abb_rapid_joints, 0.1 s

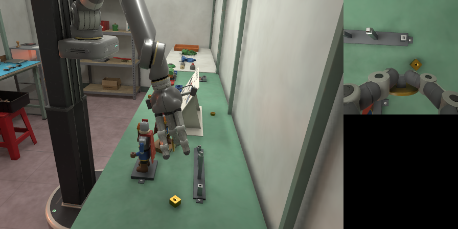R joints 48 54 1 87 18 31 9, 571 -467 1021, 33 -5 -94, 5 -100 7, 6, tips 0 -15 175, 30 97 175, 0 15 178, -30 108 170. Torso joints 975. Camera 639 -1185 1425, -12 91 -41, 99 14 3
MoveAbsJ [47.7,53.6,0.8,86.7,18.1,30.8,9.5], vmax, fine, tool0;
g_MoveTo 6.4;
Set_thumb [0.0,-14.9,174.9];
Set_index [30.3,96.9,175.1];
Set_middle [0.0,14.8,177.5];
Set_ring [-30.3,108.3,170.1];
Set_torso [975.4];

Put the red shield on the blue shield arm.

MoveAbsJ [50.8,47.3,1.2,96.6,18.4,28.3,6.9], vmax, fine, tool0;
g_MoveTo 0.0;
Set_thumb [0.0,18.9,155.2];
Set_index [30.3,94.6,175.8];
Set_middle [0.0,-35.2,142.4];
Set_ring [-30.3,108.5,170.2];
